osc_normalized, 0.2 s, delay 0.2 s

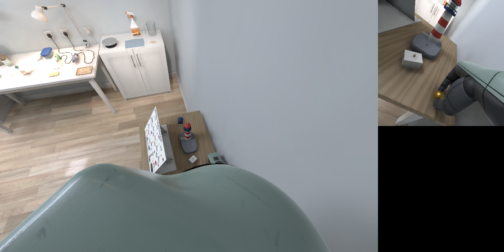R 433 86 781, 0 0 -100, 74 68 0, 8, tips 20 37 149, 21 77 150, 8 52 84, -13 49 75. Base. Head 35 58. Camera 87 40 1803, 44 30 -85, 57 -82 0

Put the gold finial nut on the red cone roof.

[0.006, 0.012, 0.081, 0.000, 0.000, 0.000, 1.00, 0.000, 0.000, 0.000, 0.000, 0.000, 0.000, 0.000, 0.001, -0.009, 0.000, 0.003, -0.007, 0.000, 0.000, 0.000, 0.000, 0.000]
